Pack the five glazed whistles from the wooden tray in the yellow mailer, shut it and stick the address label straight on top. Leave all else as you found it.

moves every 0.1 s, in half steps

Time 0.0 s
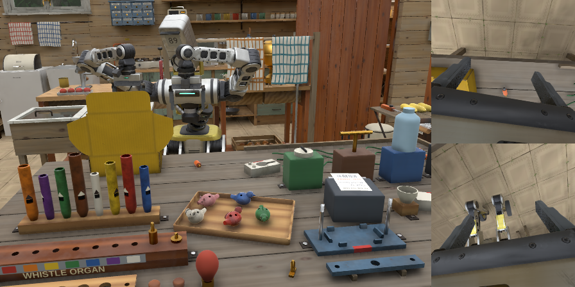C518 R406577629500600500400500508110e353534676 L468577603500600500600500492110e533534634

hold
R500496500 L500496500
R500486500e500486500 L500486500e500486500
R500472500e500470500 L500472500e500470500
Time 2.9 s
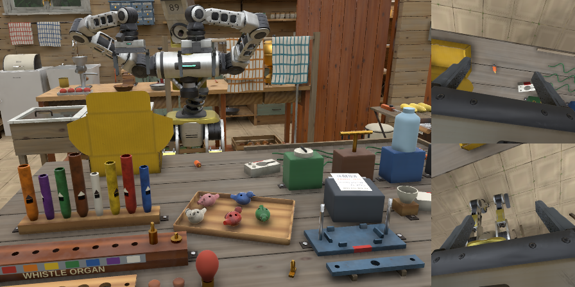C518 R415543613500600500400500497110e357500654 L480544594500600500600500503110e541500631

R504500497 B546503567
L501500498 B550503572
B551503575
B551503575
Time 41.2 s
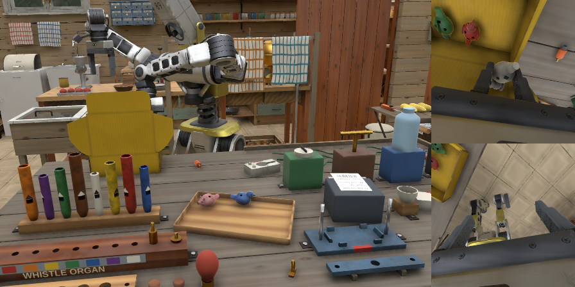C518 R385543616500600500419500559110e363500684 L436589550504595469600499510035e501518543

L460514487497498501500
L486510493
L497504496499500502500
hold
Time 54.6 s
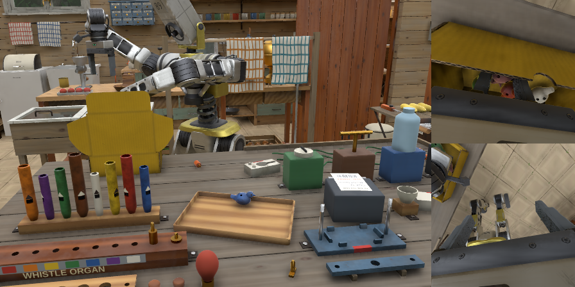C518 R385543616500600500419500559110e364500684 L409615560503597474599500510035e470535553

hold
hold
hold
hold
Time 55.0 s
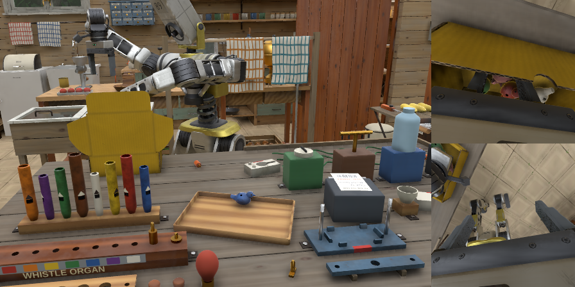C518 R385543616500600500419500559110e364500684 L409616560503597474599500511047e470536553

hold
hold
hold
L500480500
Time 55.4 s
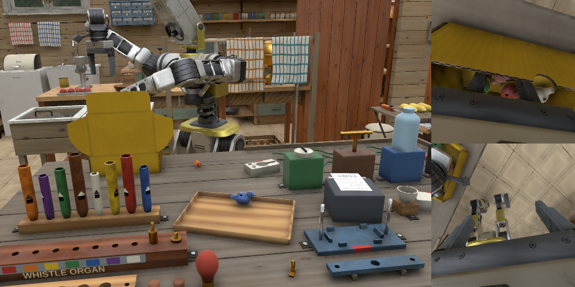C518 R385543616500600500419500559110e364500684 L409616560503597474599500511047e470536553

L500456500
L500426500
L503404499e518440500
L509398500
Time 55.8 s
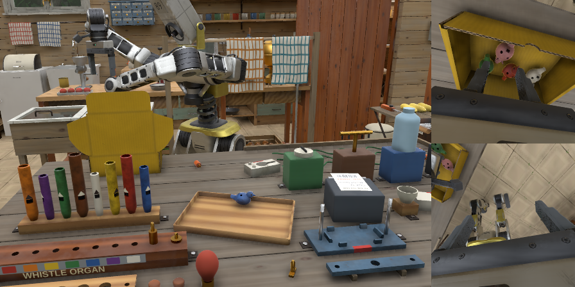C518 R385543616500600500419500559110e364500684 L409598560503596474599500511047e473527553

L521408503500498500500
L545434508501494498500
L570458511501490498500
L591482513501486498500
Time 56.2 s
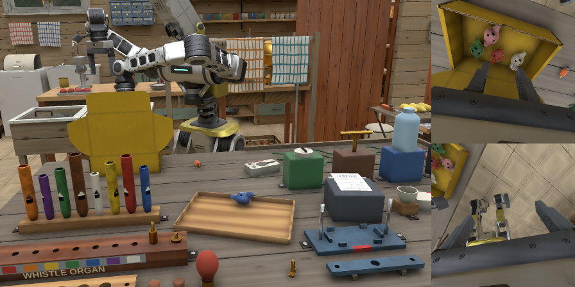C518 R385543616500600500419500559110e364500684 L420585562504597474599500516047e482517550

L606496515501484498500
L614502517502484496500
L614504517502484496500
L612504516502484496500e578488486
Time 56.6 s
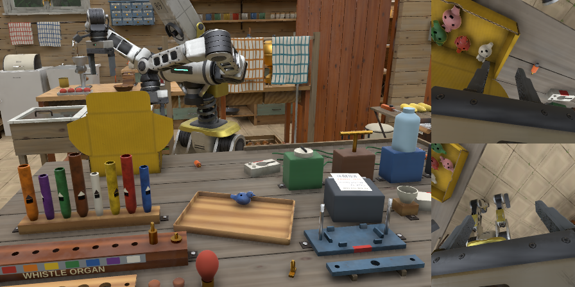C518 R385543616500600500419500559110e364500684 L444586565509597476596498527047e498514545

L612504512500484496500
L605504499500482496500
L596504484502482496500
L585504466503480495500
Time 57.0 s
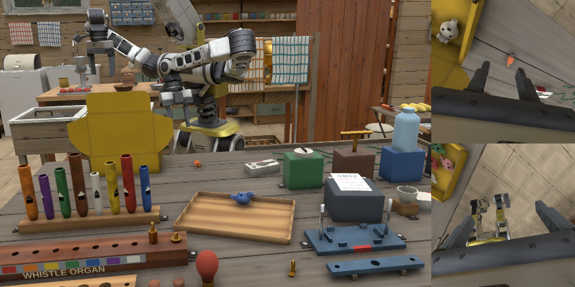C518 R385543616500600500419500559110e363500684 L464586565513597477593496537047e517514543

L575504450503480495500
L565506429502480496500e589522509
L557506414502480496500
L550504404502478496500
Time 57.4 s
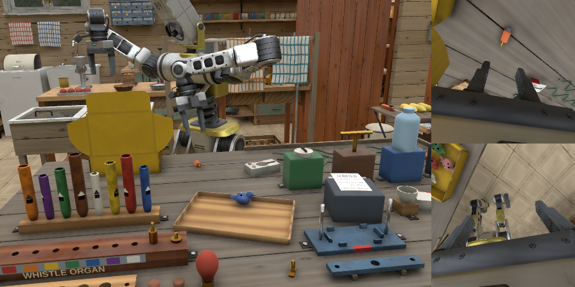C518 R385543616500600500419500559110e363500684 L480587548519597482585493553047e537519544

L546504400502478496500
L545504397500478496500
L545504397500478496500
L545506397502478496500e513508504
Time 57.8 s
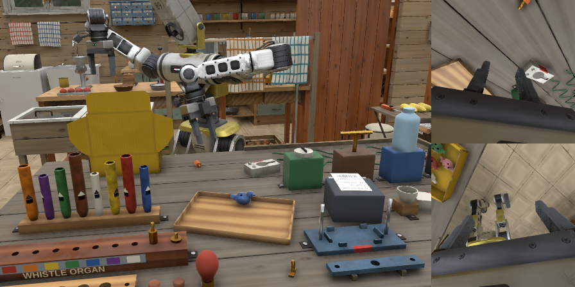C518 R385543616500600500419500559110e363500684 L490588526524596488574490566047e546525546

L545506397502478496503
L545504397502478496500
L545504397502480496500
L543504396501480498500
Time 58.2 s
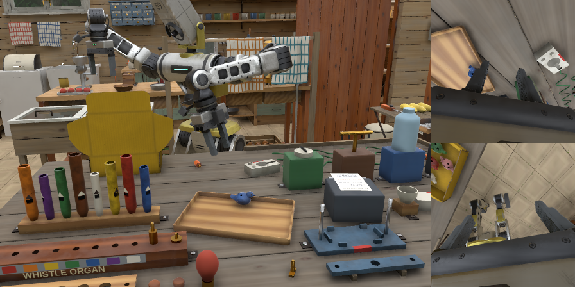C518 R385543616500600500419500559110e363500684 L500589504528596494563486577050e546526546

L541504396501478498503
L540504397501478498500
L539506401502480496500
L536516411502482496500
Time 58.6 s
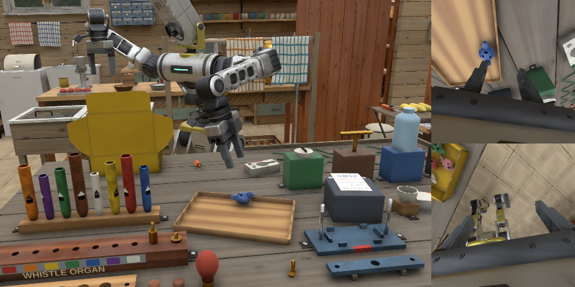C518 R385543616500600500419500559110e363500684 L509591483530595502549483586053e536528542

L527528426499486497500
L515538456498492499500
L502540483
L495526496
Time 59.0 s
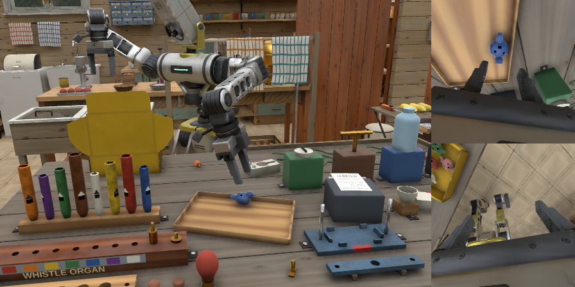C518 R385543616500600500419500559110e363500684 L513597476531595504544482588053e525534539

hold
hold
hold
L500514500501500503500
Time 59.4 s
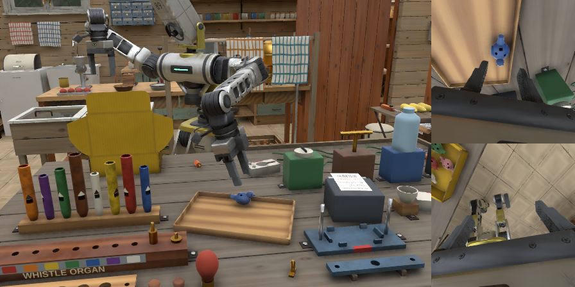C518 R385543616500600500419500559110e363500684 L512599475530595503544483588053e525535539

L503528499505502504497
L503548499506502505500
L501560498505502504500
L503556499
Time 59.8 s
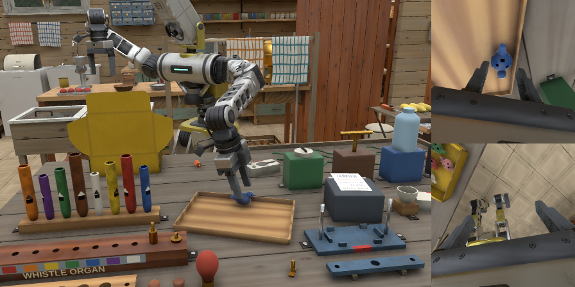C518 R385543616500600500419500559110e363500684 L513609475527596506546481587050e523540538

L500540500
L500526500
L500516500
hold
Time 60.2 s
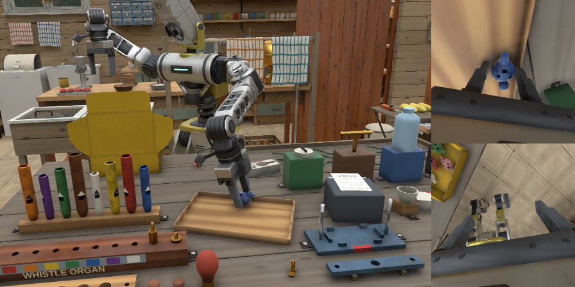C518 R385543616500600500419500559110e363500684 L513615475527596506546482587050e521544538

hold
L500500500500500500495
hold
L500500500500500500495
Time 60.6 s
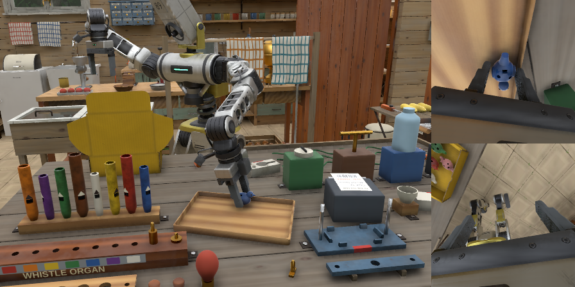C518 R385543616500600500419500559110e363500684 L513615475527596506546482587041e521544538

hold
L500500500500500500495
hold
L500500500500500500495
hold
L500500500500500500495
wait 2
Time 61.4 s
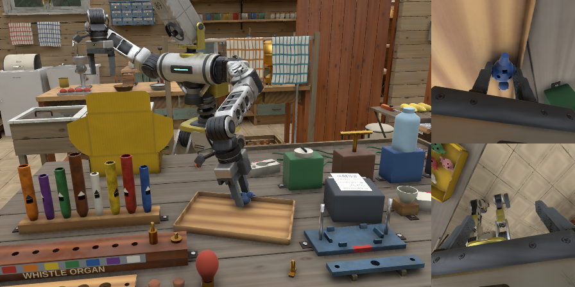C518 R385543616500600500419500559110e363500684 L513615475527596506546482587037e521544538

L500480500
L500458500
L500426500
L498406504e515442505
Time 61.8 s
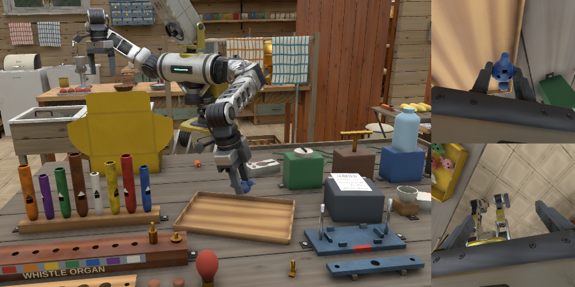C518 R385543616500600500419500559110e363500684 L513603475527596506546482587037e523540538

L492406516500504500500e531440510
L486422533500506500500
L477446553497512501500
L468468571497516501500
